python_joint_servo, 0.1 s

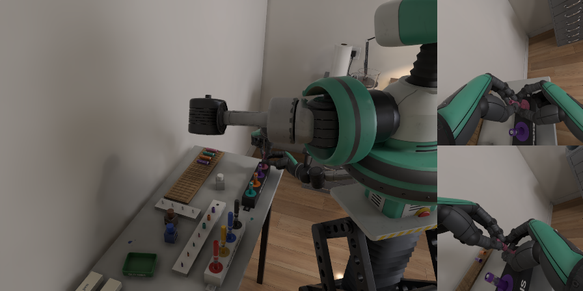R joints 26 9 -75 74 111 40 6, 468 163 74, 45 87 -21, 89 -46 1, 6, tips 17 34 124, 26 54 125, 8 56 125, -11 43 56, -22 41 51. L joints 80 56 -107 115 32 -55 79, 463 167 109, -2 0 -100, -100 7 2, 2, tips 19 -40 124, 24 -57 126, 6 -56 124, -10 -40 63, -21 -39 57. Torso joints 322. Base. Camera -552 608 840, 82 -20 -54, -24 -97 0
right.servo_j([0.459, 0.149, -1.306, 1.285, 1.936, 0.698, 0.113])
right.gripper.move(0.006)
right.move_thumb(0.017, 0.034, 0.124)
right.move_index(0.026, 0.054, 0.125)
right.move_middle(0.008, 0.056, 0.125)
right.move_ring(-0.011, 0.043, 0.056)
right.move_little(-0.022, 0.041, 0.051)
left.servo_j([1.405, 0.979, -1.873, 2.012, 0.564, -0.963, 1.371])
left.gripper.move(0.002)
left.move_thumb(0.019, -0.040, 0.124)
left.move_index(0.024, -0.057, 0.126)
left.move_middle(0.006, -0.056, 0.124)
left.move_ring(-0.010, -0.040, 0.063)
left.move_little(-0.021, -0.039, 0.057)
torso.move(0.322)
base.move(0.000, 0.000, 0.000)

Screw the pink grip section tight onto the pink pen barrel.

right.servo_j([0.458, 0.151, -1.308, 1.285, 1.930, 0.698, 0.123])
right.gripper.move(0.000)
right.move_thumb(0.021, 0.063, 0.111)
right.move_index(0.019, 0.035, 0.116)
right.move_middle(0.006, 0.047, 0.120)
right.move_little(-0.021, 0.041, 0.052)
left.servo_j([1.524, 1.031, -1.996, 1.950, 0.800, -0.617, 0.864])
left.gripper.move(0.000)
left.move_thumb(0.014, -0.054, 0.118)
left.move_index(0.022, -0.047, 0.122)
left.move_middle(0.006, -0.051, 0.122)
left.move_ring(-0.010, -0.040, 0.060)
left.move_little(-0.021, -0.039, 0.055)
